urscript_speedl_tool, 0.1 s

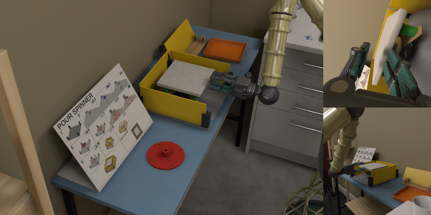R 222 1046 1423, -91 -1 41, -1 100 1, 42. Base. Camera 1173, 0 64 77, 100 1 0

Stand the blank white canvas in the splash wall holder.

speedl(in_tool([-0.003, 0.047, -0.002, 0.04, -0.01, 0.01]), a=5)
rq_move(160)
set_base([0.000, 0.000, 0.00])
